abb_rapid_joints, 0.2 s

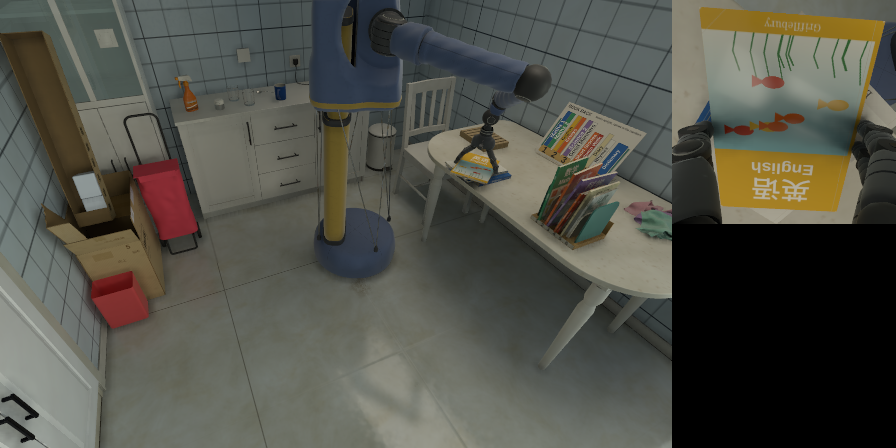R joints 83 36 -117 113 -64 -17 16, 603 -160 800, 0 0 -100, -86 52 0, 152, tips 0 -101 172, 15 102 172, -15 102 172. Torso joints 817. Base. Camera -89 -1807 1754, -2 77 -64, 100 3 1
MoveAbsJ [83.5,35.6,-116.7,112.9,-63.7,-16.7,15.9], vmax, fine, tool0;
g_MoveTo 152.3;
Set_thumb [0.0,-100.9,171.8];
Set_index [15.2,101.6,171.7];
Set_middle [-15.2,101.6,171.6];
Set_torso [816.5];
Set_base [0.0,0.0,0.0];

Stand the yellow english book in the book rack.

MoveAbsJ [83.9,35.9,-117.5,113.4,-63.1,-16.7,6.4], vmax, fine, tool0;
Set_thumb [0.0,-93.7,175.4];
Set_index [15.2,96.2,174.2];
Set_middle [-15.2,96.7,173.9];
